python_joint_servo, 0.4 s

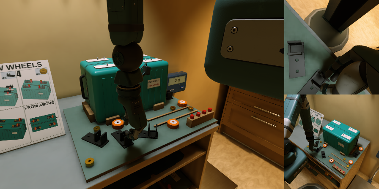R joints -18 58 123 -1 -158, 411 86 92, 60 -4 -80, -80 5 -60, 15, tips 15 32 123, 21 61 124, 4 63 124. Torso joints 853. Base. Camera 57 334 399, 69 -60 -41, -65 -76 1
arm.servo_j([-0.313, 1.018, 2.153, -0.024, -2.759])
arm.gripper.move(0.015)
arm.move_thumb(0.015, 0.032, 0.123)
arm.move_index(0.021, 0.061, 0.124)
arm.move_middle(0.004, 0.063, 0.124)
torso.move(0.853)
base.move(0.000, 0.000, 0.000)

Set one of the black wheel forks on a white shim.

arm.servo_j([-0.314, 1.027, 2.146, -0.026, -2.758])
arm.gripper.move(0.019)
arm.move_thumb(0.015, 0.030, 0.124)
arm.move_index(0.021, 0.064, 0.125)
arm.move_middle(0.004, 0.064, 0.125)
